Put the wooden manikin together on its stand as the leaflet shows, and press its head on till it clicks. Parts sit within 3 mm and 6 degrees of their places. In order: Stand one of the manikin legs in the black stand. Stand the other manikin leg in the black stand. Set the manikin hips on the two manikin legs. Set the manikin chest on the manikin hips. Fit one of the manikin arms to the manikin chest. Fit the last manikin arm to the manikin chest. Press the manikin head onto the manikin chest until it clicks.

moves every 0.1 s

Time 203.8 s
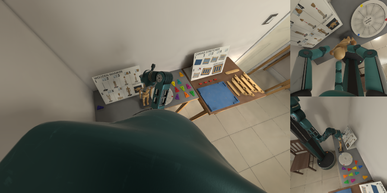C564 R502647345482597519568526431054t500465652i531518652m469518652e513640275 E521564

R501472492
R501480478
R501492465
R501499459
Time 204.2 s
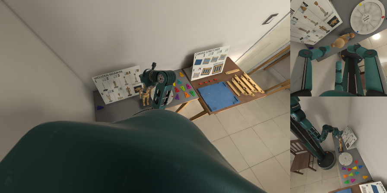C564 R503639337482596519568526431054t500465652i531518652m469518652e514640274 E521564

R501500462
R501500471
R501501480
R500501488
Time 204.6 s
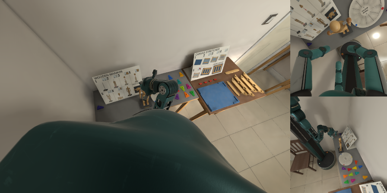C564 R503639324482596519568526431054t500465652i531518652m469518652e513643267 E521564

R500501494
R500500498
hold
hold
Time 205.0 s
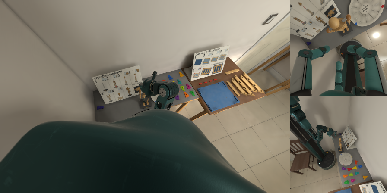C564 R503639323482597519568526431054t500465652i531518652m469518652e513643265 E521564

hold
hold
hold
hold
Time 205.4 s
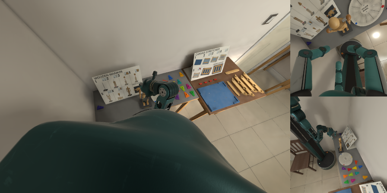C564 R503639323482597519568526431054t500465652i531518652m469518652e513643265 E521564

hold
hold
hold
hold
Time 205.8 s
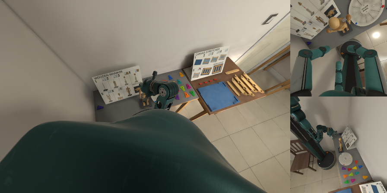C564 R503639323482597519568526431054t500465652i531518652m469518652e513643265 E521564

done
